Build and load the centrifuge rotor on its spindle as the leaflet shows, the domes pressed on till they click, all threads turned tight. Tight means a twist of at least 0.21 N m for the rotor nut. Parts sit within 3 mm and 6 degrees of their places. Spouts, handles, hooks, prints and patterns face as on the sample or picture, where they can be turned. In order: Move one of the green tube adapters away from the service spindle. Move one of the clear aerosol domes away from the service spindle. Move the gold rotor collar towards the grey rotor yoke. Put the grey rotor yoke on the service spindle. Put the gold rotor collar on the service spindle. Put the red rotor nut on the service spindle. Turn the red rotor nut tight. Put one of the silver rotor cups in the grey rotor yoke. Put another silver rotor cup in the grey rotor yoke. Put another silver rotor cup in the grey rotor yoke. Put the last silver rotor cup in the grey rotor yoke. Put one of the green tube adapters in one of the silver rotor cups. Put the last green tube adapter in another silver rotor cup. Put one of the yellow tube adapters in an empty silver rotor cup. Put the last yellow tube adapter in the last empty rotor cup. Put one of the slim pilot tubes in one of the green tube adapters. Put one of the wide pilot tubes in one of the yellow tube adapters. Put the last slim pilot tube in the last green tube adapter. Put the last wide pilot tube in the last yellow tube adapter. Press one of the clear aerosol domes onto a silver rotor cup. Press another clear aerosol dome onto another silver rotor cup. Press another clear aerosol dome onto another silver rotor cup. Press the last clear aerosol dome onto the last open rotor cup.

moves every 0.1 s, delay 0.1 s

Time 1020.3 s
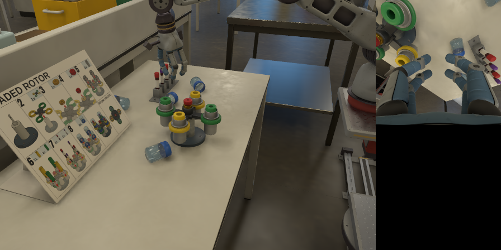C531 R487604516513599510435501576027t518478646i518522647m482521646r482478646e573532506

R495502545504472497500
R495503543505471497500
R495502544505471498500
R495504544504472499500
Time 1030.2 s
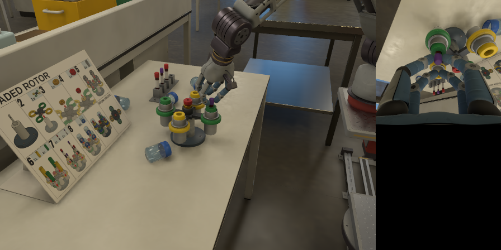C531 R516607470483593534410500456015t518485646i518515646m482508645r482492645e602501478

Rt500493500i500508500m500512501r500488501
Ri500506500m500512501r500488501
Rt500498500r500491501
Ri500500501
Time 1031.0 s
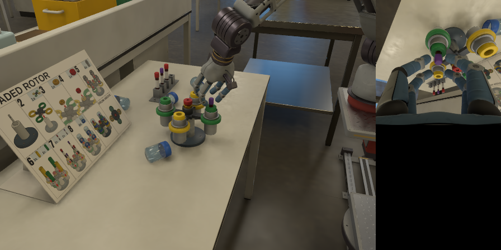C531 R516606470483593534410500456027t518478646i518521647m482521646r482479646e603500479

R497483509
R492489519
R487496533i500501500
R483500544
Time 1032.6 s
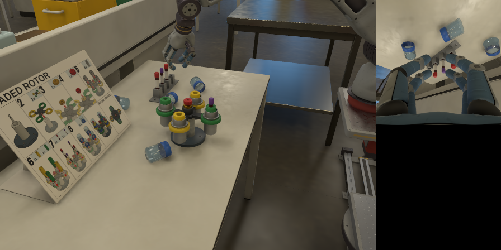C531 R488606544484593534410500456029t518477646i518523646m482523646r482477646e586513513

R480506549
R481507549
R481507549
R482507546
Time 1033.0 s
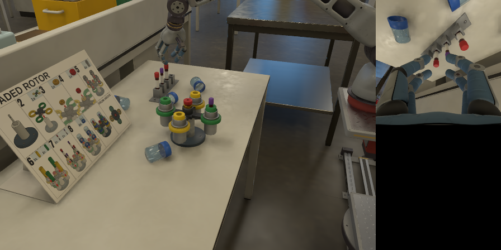C531 R480609566484593534410500456029t518477646i518523646m482523646r482477646e579525524

R485508536
R490508525
R494504512
R498501504
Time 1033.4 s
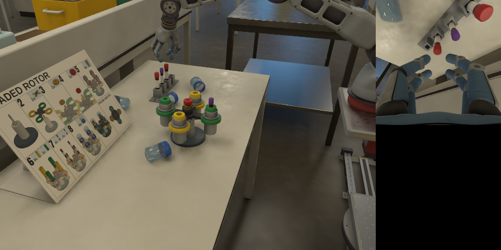C531 R475612578483593534410500456029t518477646i518523646m482523646r482477646e575536530

R500500500
hold
hold
hold
hold
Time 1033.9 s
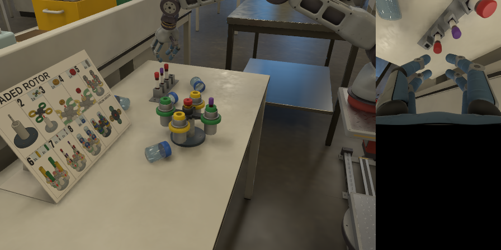C531 R475612578483592534410500456029t518477646i518523646m482523646r482477646e575535530

hold
R500509500499500500500
R500518500t500501500i500499500m500499500r500501500
R501520500t500504500i500496500m500496500r500505500
R501514499
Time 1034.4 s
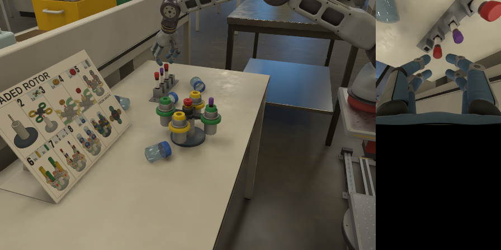C531 R475617578483593533410500456026t518479646i518521646m482522646r482479646e574537531

R500508500500501500500t500504500i500496500m500496500r500505500
Rt500504500i500496500m500496500r500505500
R500500500t500504500i500496500m500496500r500505500
Rt500504500i500496500m500496500r500505500
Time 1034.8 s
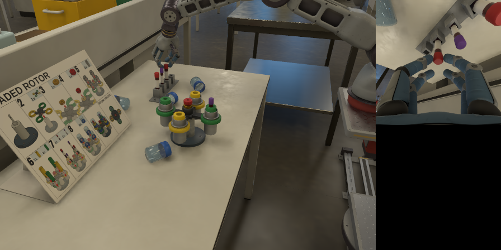C531 R475619578483593533410500456017t518484646i518517646m482517646r482485646e574538531

Rt500499500i500501500m500496500r500505500
Ri500501500m500496500r500505500
Rm500496500r500505500
Rm500496500r500505500
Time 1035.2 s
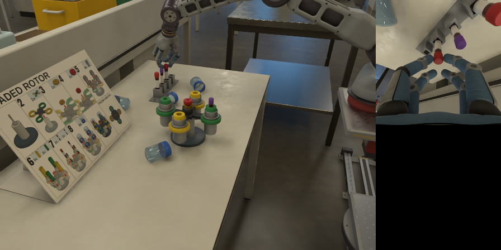C531 R475619578483593533410500456018t518483646i518518647m482512646r482491647e574538531

Rm500496500r500505500
Rm500496500r500504500
Rm500495500
Rm500495500
Rt500502499i500496499m500496498r500505498
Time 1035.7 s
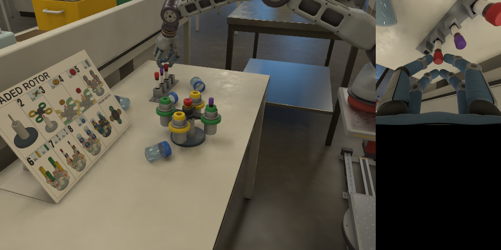C531 R475619578483593533410500456018t518483646i518517647m482507647r482494647e574538531

Rt500501500i500499500m500498499r500502499
Rt500504500i500496500m500497499
Rt500502500i500497499m500495498r500505498
Rt500504498i500491497m500490496r500511495
Rt500507496i500486494m500485493r500515492
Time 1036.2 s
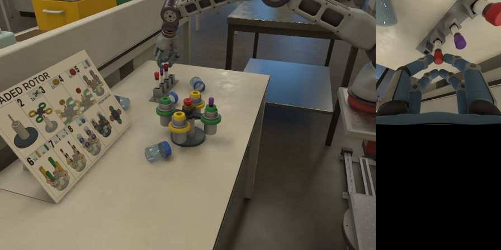C531 R475619578483593533410500456016t518484647i518516647m482507647r482495647e574538531

Ri500488495
R500498500t500508497r500515493
R500490500i500489496
R500480500
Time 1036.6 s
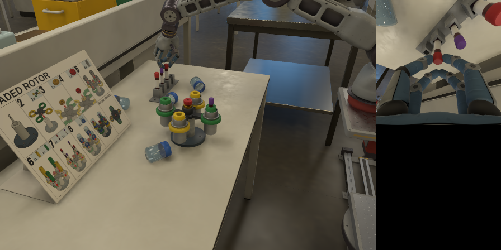C531 R475619578483593533410500456014t518485646i518514646m482507647r482496646e574537531

R500473500
R501470497
R506472487
R511476476
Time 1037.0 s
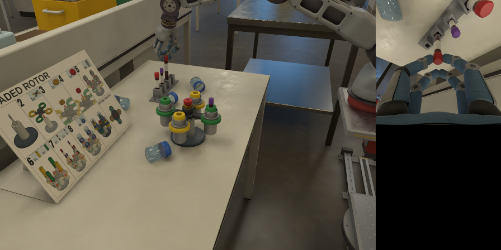C531 R476607576483593533410499456014t518485646i518514646m482507647r482496647e577532529

R516478464
R519479456
R520480453
R521483452
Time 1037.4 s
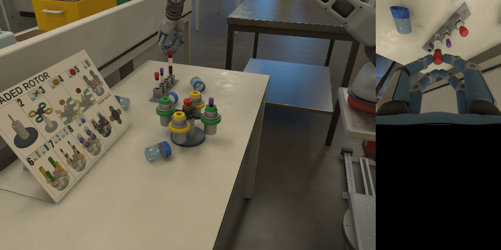C531 R483598560483593534410499456014t518485646i518514646m482507647r482496647e585516519

R521484451
R521484451
R521486452
R521487451500499500500
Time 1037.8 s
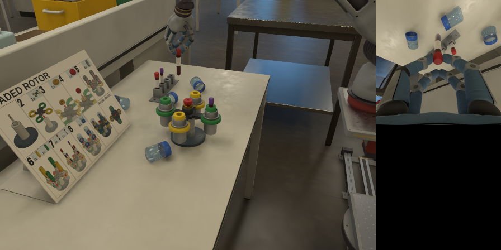C531 R491591538483593534410499456014t518485646i518514646m482507647r482496647e594505508

R521488451
R521488451
R521489451
R521490450
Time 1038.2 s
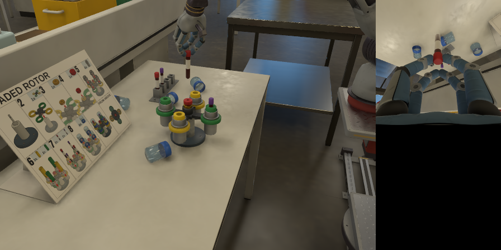C531 R500585517482593534410499455014t518485646i518514646m482507647r482496647e602497499

R521493451
R520497454
R515501465
R509506478
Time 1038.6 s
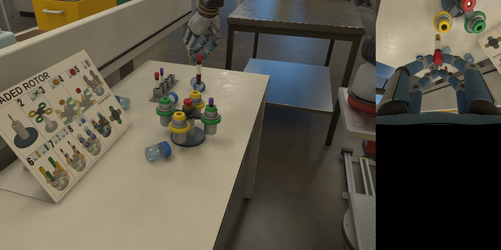C531 R509583496483593534410499455014t518485646i518514646m482507647r482496647e608494491

R504505490
hold
hold
hold
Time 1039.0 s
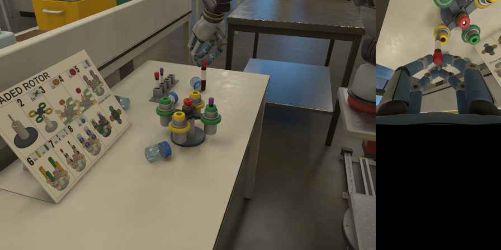C531 R510584492483593533410499456014t518485646i518514646m482507647r482496647e608494490

hold
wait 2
R493502503
R487504506
R485505507
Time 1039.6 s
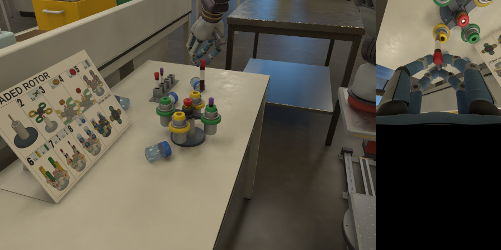C531 R507585494483593533410500456014t518485646i518514646m482507647r482496647e606496491

R487504506499500500500
R492507504
R497510502500500500500
R500513500
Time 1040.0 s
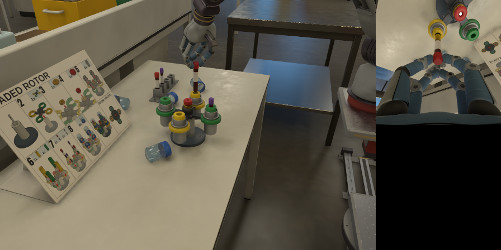C531 R504588495483593533410499456014t518485646i518514646m482507647r482496647e602498491

R500517500
R500522501
R500525501
R501526500
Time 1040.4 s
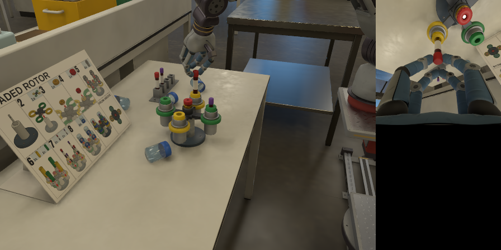C531 R504596496483593533410500456014t518485646i518514646m482507647r482496647e600500491

R501526500
R500522501
R500515501
R500507500
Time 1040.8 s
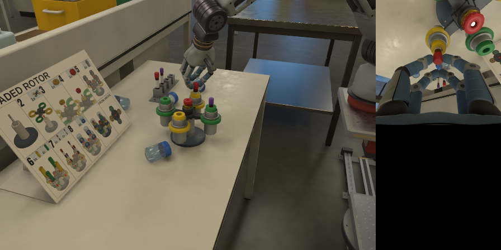C531 R504607496483593533410499456014t518485646i518514646m482507647r482496647e596503490

hold
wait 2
R500500500t500504499i500494498m500492497r500507497
R500501500t500499500i500499500m500499500r500501500
Ri500501500m500501500r500499500
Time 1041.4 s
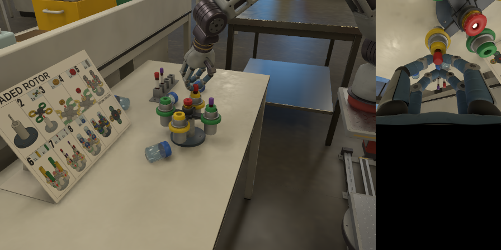C531 R504607496483593533410499456014t518484646i518515646m482507647r482495647e596503490

hold
Rt500499500i500501500m500501500r500499500
Ri500501500m500501500r500499500
Rt500495500i500505500m500505500r500496500
Rt500491500i500509500m500511499r500489499
Rt500493500m500513499r500486499
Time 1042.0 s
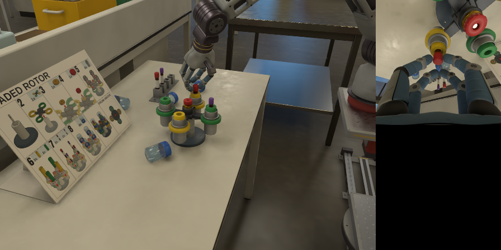C531 R504608496483593533410499456023t518480646i518519646m482511647r482491647e596503490

Rt500497501i500504501m500510500r500487500
Rt500501500i500500501r500492500
Ri500498500
Rt500502500
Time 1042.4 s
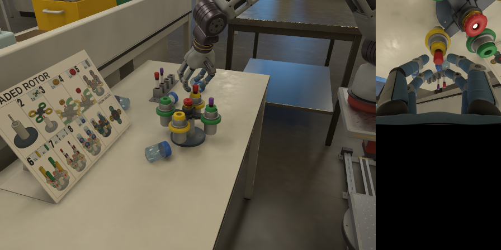C531 R504608496483593533410499456033t518475646i518524647m482522647r482478647e596503490

R500493500
R500485500t501500500m500499500r500501500
R497483506r500501500
R492488515t500504499i500494498m500494498r500506498
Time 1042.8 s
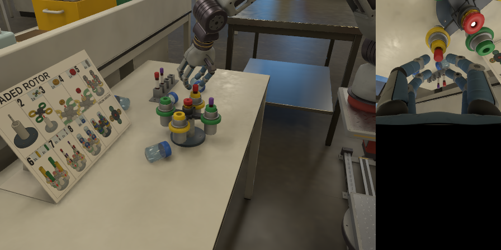C531 R504604496483593533410499456031t519476646i518523647m482522647r482477646e597502491

R487495528t500502500i500499500m500499500r500501500
R481500539i500497500m500497500r500503500
R477503545i500502501m500503501r500498501
R476505547m500502500
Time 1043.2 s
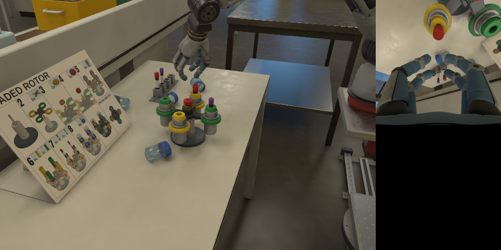C531 R498602510483593533410499456026t519478646i518520646m482519646r482480646e593505498

R477505548
R477506547
R477507547
R477508547501500500500
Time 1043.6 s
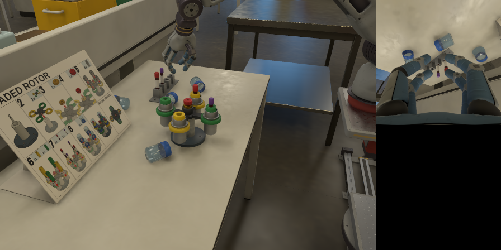C531 R489604528483593533410500456027t519478646i518521647m482522646r482479646e588511505

R477507547
R476508546
R477509546
R478510544
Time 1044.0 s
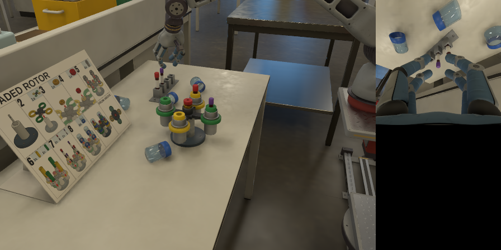C531 R478607551484593533410500456027t519478646i518522647m482522646r482479646e577526518

R482510536
R488510525
R494506513
R497503505
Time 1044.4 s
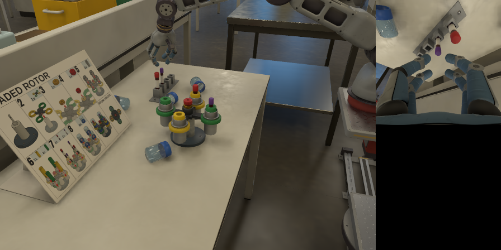C531 R471612565484593533410500456027t519478646i518522647m482522646r482479646e573537524

hold
R500500500
hold
hold
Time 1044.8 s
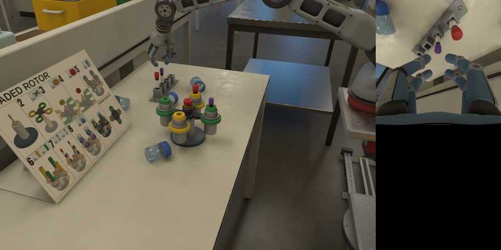C531 R471612566483593533410500456027t519478646i518522647m482522646r482479646e572537524

hold
R500508500
R500517500t500501500i500498500m500499500r500501500
R500519500t500504500i500495500m500496500r500505500
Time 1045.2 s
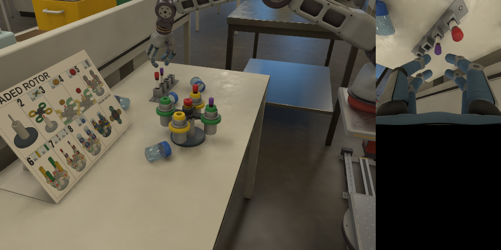C531 R471615566483593533410500456027t519478646i518521647m482522646r482479646e572538525

R500514499500501501500
R500507499t500504500i500495500m500496500r500505500
R500502500t500504500i500495500m500496500r500505500
Rt500504500i500495500m500496500r500505500
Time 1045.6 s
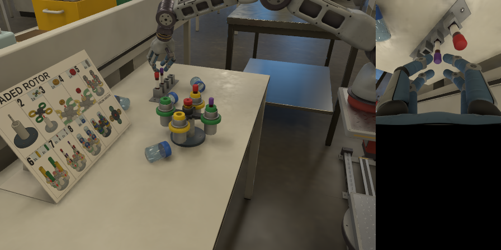C531 R471619566483593534410499456016t519484646i518515647m482517646r482485647e572539525

Rt500504500i500495500m500496500r500505500
Rt500499500i500499500m500496500r500505500
Rm500496500r500505500
Ri500500499m500495500r500505500
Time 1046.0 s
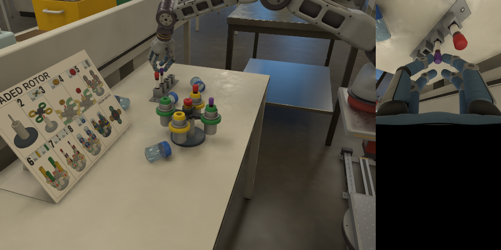C531 R471619566483593534410499456014t519484647i518514647m482512646r482491647e572539525

Rm500495500r500505500
Rm500495500r500504500
Rm500495500
Rt500502499i500496499m500497498r500504498
Rt500506498i500491497m500492496r500509495
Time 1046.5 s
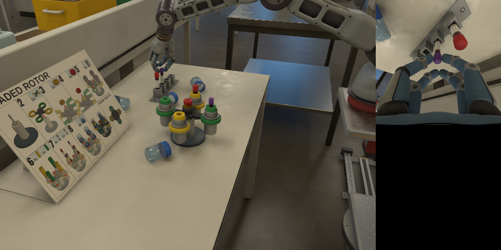C531 R471619566483593534410499456014t519484646i518514646m482508647r482494647e572539525

Rt500509497i500486495m500488494r500514493
Rt500509497m500487494
Rr500513494
hold
hold
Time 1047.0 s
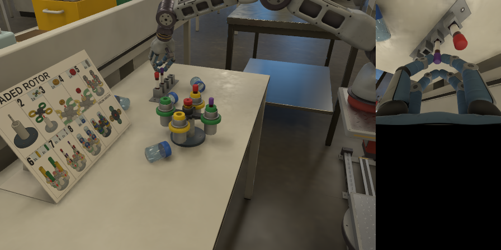C531 R471619566483593534410499456010t519485646i518512646m482507646r482496646e572539525

R500489500
R500478500
R500469500
R500466499
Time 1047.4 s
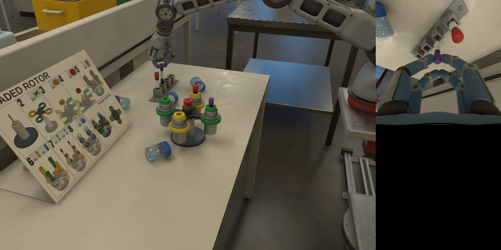C531 R471611566483593534410499456010t519485646i518512646m482507646r482496646e573537524

R502457494
R503452487
R504454476
R506459467
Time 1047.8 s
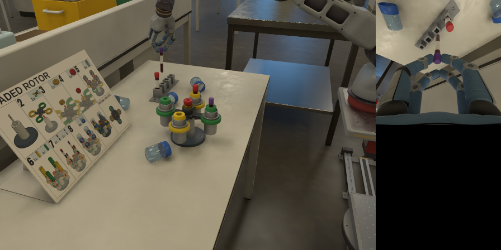C531 R472594562483593534410499456010t519485646i518512646m482507646r482496646e575532523

R508467458
R509475453500500499500
R509482449
R510487448
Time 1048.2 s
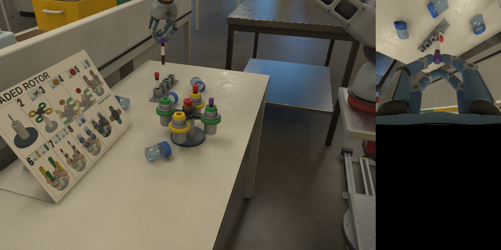C531 R475580540483593534410500456010t519485646i518512646m482507646r482496646e580520511

R511492447
R511496446
R510499446
R510502446500499500500
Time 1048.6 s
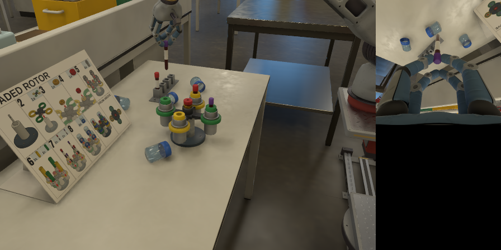C531 R480578516483593534410500456010t519485646i518512646m482507646r482496646e584514499

R510505446
R510506447
R510509448
R510510451
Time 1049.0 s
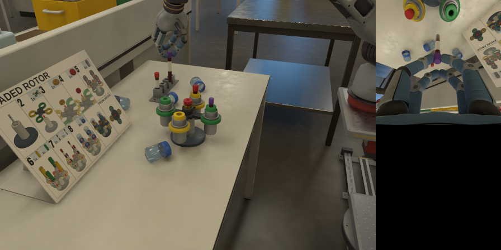C531 R484580493483593534410500455010t519485646i518512646m482507646r482496646e587513489

R507511462
R505510475
R502506488
hold
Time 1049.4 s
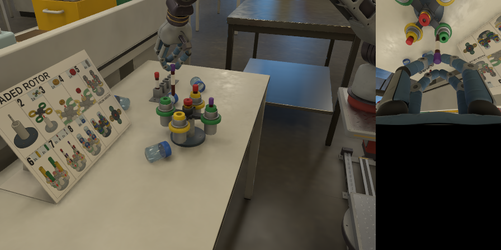C531 R486584481483593534410500455010t519485646i518512646m482507646r482496646e587514483

R500500501
hold
hold
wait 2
R492502503
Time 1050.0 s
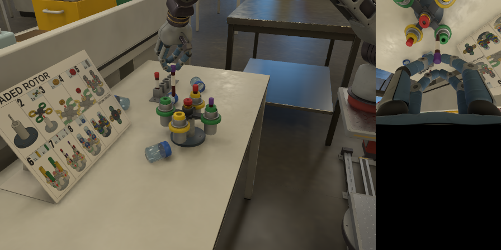C531 R486584481483593533410500455010t519485646i518512646m482507646r482496646e587514483

R485503505501500499500
R484505506
R486504505501500500500
R491507503501500500500
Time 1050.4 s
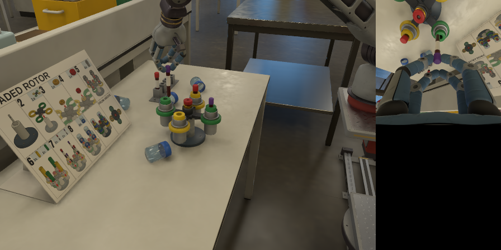C531 R481585483484593534410501456010t519485646i518512646m482507646r482496646e583520483

R497511501
R500513500
R500516500
R500521500
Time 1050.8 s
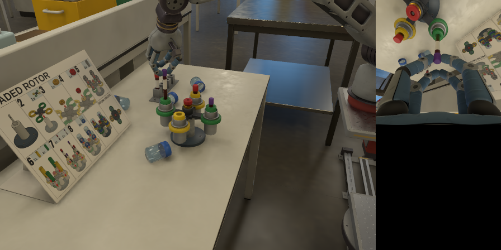C531 R479591484484592535410501456010t519485646i518512646m482507646r482496646e580523483

R501526500
R500528500
R500526499
R500521500
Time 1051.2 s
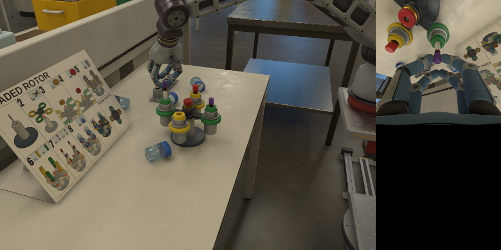C531 R479602484484592535410502456010t519485646i518512646m482507646r482496646e579525483

R500514500
R500508500
hold
hold
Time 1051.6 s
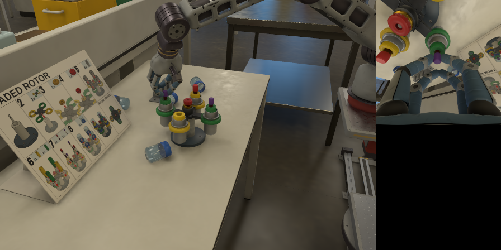C531 R479607484484592535410502456010t519485646i518512646m482507646r482496646e578526483

hold
R500500500t500504498i500494497m500494497r500507497
R500501500t500501500i500499500m500499500r500501500
Rt500499500i500501500m500501500r500499500
hold
Rt500499500i500501500m500501500r500499500
Rt500499500i500501500
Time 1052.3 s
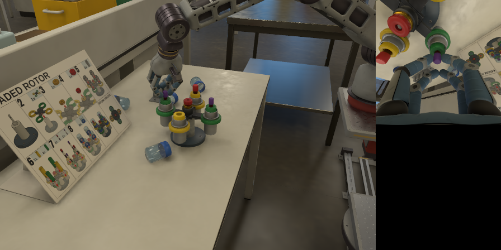C531 R479607484484592535410501456014t519484646i518513646m482509647r482494647e578526483

Rt500495500i500505500m500505500r500495500
Rt500492500i500508500m500511500r500489500
Rt500494500m500511500r500486500
Rt500498500i500504500
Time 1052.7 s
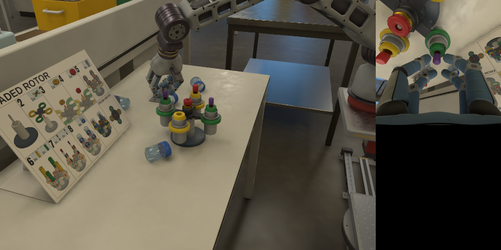C531 R479607484484592535410501456028t519476646i518520646m482518647r482485647e578526483

Rt500501500m500504500
Rt500502500
R500498500t500502500
R500490500
